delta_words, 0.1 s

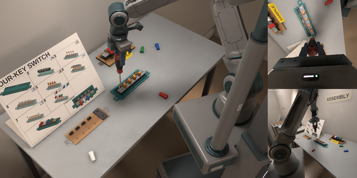R -53 858 929, 0 100 0, 51 0 -86, 31. Base. Camera 1076, 0 75 67, 100 -1 0

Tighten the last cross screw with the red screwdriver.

R right 11 up 23 away 13 ccw 17 close 9 B500500500
